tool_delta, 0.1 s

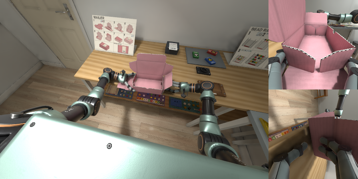R 246 581 391, -84 44 33, -41 -90 16, 29, tips 0 -23 146, 12 25 149, -12 20 147. L 18 595 452, 96 20 -18, -19 1 -98, 126, tips 0 85 139, 12 -66 148, -12 -64 147. Base. Head 13 57. Camera 619, 0 84 54, 100 0 0

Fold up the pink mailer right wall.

R500500502500500500505t500499500i500507501m500500500 L500501505500500499492t500484508i500506502m500523503 B500500500
